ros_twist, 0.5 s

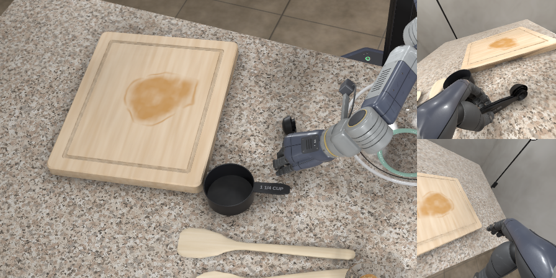R 592 2 256, 0 0 -100, 100 0 0, 96, tips 15 -12 123, 21 106 124, 4 106 125, -13 107 122, -28 104 102. L 534 528 38, -8 -33 -94, -93 37 -5, 8, tips 16 -39 124, 21 -62 126, 4 -60 126, -13 -86 122, -29 -93 108. Camera 905 1315 1264, -14 -59 -80, -93 36 -11

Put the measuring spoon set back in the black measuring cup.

right_twist: {linear: {x: 0.000, y: 0.000, z: 0.000}, angular: {x: 0.00, y: 0.00, z: 0.00}}
right_gripper: {position: 0.096}
right_thumb: {thumb_x: 0.000, thumb_y: 0.000, thumb_z: 0.000}
right_index: {index_x: 0.000, index_y: 0.000, index_z: 0.000}
right_middle: {middle_x: 0.000, middle_y: 0.000, middle_z: 0.000}
right_ring: {ring_x: 0.000, ring_y: 0.000, ring_z: 0.000}
right_little: {little_x: 0.000, little_y: 0.000, little_z: 0.000}
left_twist: {linear: {x: 0.021, y: -0.017, z: 0.025}, angular: {x: 0.04, y: 0.11, z: 0.33}}
left_gripper: {position: 0.000}
left_thumb: {thumb_x: 0.000, thumb_y: 0.000, thumb_z: 0.000}
left_index: {index_x: 0.000, index_y: 0.000, index_z: 0.000}
left_middle: {middle_x: 0.000, middle_y: 0.000, middle_z: 0.000}
left_ring: {ring_x: 0.000, ring_y: 0.000, ring_z: 0.000}
left_little: {little_x: 0.000, little_y: 0.000, little_z: 0.000}
